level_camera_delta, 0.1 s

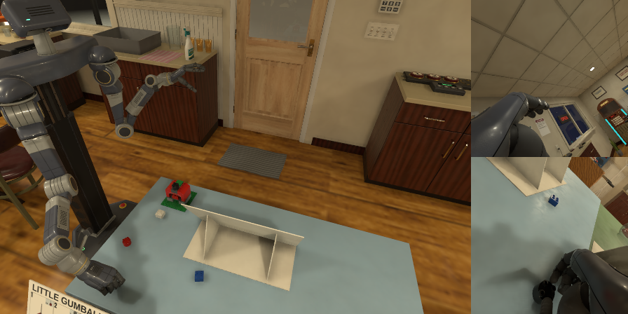R -414 940 459, 0 100 0, 99 0 -15, 12, tips 17 28 106, 18 66 108, 6 43 74, -10 41 66, -22 39 59. L -171 507 1265, 92 37 -7, -37 93 3, 96, tips 15 12 123, 21 -106 124, 4 -106 125, -13 -107 122, -28 -104 102. Base. Camera 955, 2 61 79, 100 -3 0

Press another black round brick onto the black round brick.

R500500500500500500493t500505500i500495500m500500500r500500499l500500500 L500500500 B500500500
